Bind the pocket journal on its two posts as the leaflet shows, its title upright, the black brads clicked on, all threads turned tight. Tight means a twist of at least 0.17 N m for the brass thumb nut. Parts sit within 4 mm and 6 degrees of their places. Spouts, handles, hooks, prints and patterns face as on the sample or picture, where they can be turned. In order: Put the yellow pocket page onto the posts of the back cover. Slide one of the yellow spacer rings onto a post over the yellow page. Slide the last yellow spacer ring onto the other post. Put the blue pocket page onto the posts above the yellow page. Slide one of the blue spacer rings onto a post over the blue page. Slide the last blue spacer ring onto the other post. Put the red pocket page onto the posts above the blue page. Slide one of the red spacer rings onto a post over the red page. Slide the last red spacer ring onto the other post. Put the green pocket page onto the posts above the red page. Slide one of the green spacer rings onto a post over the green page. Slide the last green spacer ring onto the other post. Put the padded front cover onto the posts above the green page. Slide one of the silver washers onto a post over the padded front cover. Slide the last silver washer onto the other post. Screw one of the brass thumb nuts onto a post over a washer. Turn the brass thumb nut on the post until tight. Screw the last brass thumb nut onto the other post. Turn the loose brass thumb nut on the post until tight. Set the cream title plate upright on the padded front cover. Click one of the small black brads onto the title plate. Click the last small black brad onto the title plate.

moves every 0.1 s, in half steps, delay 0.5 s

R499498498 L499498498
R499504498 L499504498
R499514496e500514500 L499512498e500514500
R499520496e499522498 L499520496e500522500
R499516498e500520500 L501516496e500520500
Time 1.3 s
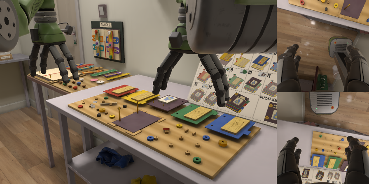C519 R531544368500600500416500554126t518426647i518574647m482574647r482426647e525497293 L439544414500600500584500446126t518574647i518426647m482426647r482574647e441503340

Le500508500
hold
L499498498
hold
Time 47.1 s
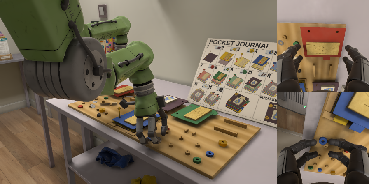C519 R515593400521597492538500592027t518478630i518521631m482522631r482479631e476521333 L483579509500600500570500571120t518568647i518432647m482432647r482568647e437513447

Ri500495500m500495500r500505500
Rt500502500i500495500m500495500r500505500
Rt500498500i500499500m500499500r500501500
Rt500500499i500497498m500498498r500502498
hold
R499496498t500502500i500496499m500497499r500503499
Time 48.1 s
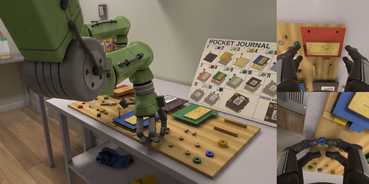C519 R515592400521597492538500592015t518483630i518514630m482513630r482487630e476521333 L483579509500600500570500571120t518568647i518432647m482432647r482568647e437513447

R460458549e511486537 Le501500502
R446454568
R436452580
R433456583
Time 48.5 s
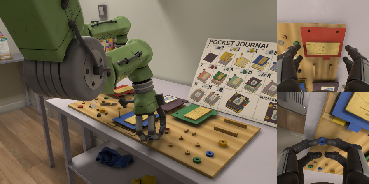C519 R514590401521597492538499592015t518483631i518514631m482511629r482489629e476521333 L483579509500600500570500571120t518568647i518432647m482432647r482568647e437513447

R436462580
R449470566
R464478547
R477486526
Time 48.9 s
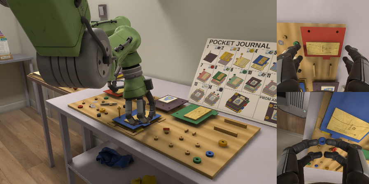C519 R505582413522597492538499592015t518483631i518514631m482510629r482491629e478518340 L483579509500600500570500571120t518568647i518432647m482432647r482568647e437513447

hold
hold
R501498497
hold
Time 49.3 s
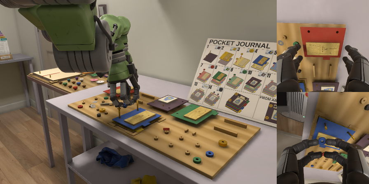C519 R493574429522597491538500592015t518483631i518514631m482509629r482491629e478516355 L483579509500600500570500571120t518568647i518432647m482432647r482568647e437513447

R496504500
R487514505501502502500
R485516506
R492514502
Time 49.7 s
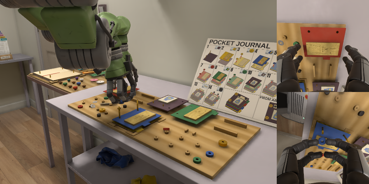C519 R491573431521597492538500592015t518483631i518514631m482509629r482491629e477515359 L483579509500600500570500571120t518568647i518432647m482432647r482568647e437513447

R499510498
R500510496
R501508497
R501508497
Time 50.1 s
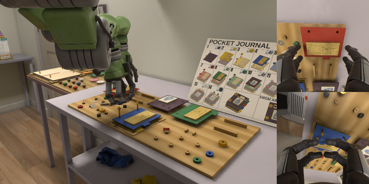C519 R489575432520598492539500592015t518483631i518514631m482509629r482491629e477515359 L483579509500600500570500571120t518568647i518432647m482432647r482568647e437513447

R501512497
R499520498
R499528498
R501534497
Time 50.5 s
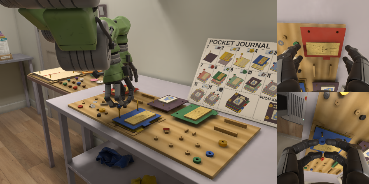C519 R488578432520598492539500592015t518483631i518514631m482509629r482491629e477516360 L483579509500600500570500571120t518568647i518432647m482432647r482568647e437513447

R501534497
R499526498
R498514496
R500504496
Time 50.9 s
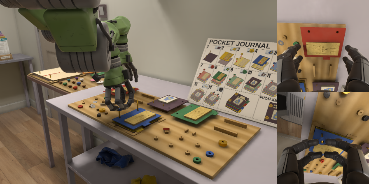C519 R489581432520598492539500592015t518483631i518514631m482509629r482491629e477517360 L483579509500600500570500571120t518568647i518432647m482432647r482568647e437513447

hold
hold
hold
R499498498t500502499i500498499
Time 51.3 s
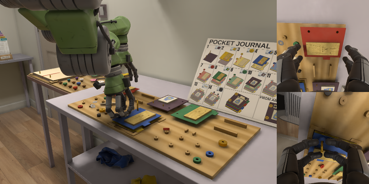C519 R489588432520598492539500592015t518483631i518514631m482509629r482491629e477519360 L483579509500600500570500571120t518568647i518432647m482432647r482568647e437513447

R499496498t500501500i500499500
Rt500499500i500501500m500501500r500499500
R503494496t500498500i500502500m500502500r500498500
R513490491500502500500t500497500i500503500m500503500r500497500
R527486483500504500500t500493500i500507500m500510501r500489501
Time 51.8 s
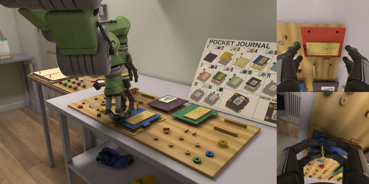C519 R489588432520598492539500592015t518483631i518514631m482509629r482491629e477519360 L483579509500600500570500571120t518568647i518432647m482432647r482568647e437513447

R549484474500506500500t500496500m500510501
R570486465500508500500r500492501
R589490455500510500500t500501500
R600492449500510500500e515494474 Le501500502
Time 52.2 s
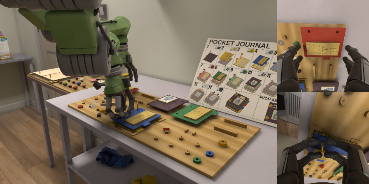C519 R489587432520598492539499592016t518483631i518515631m482510629r482490629e477519360 L483579509500600500570500571120t518568647i518432647m482432647r482568647e437513447

R603494447499512498500
R603496447499512498500
R603498447499512498500
R604500449499512498500
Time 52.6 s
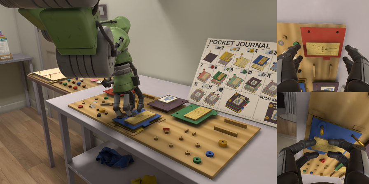C519 R498585427520598491543500590028t518477631i518521631m482520630r482480630e479519356 L483579509500600500570500571120t518568647i518432647m482432647r482568647e437513447

R606500448499512498500
R604502449499510498500
R594506452499510498500
R580506459499508498500
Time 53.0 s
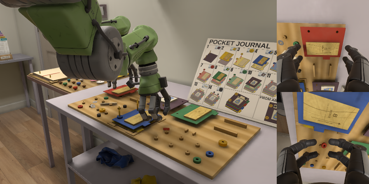C519 R520583417518598490550500587027t518478631i518522631m482521630r482479630e482518350 L483579509500600500570500571120t518568647i518432647m482432647r482568647e437513447

R561508470499506498500
R539508479501504497500
R519506490501502497500
R504502495
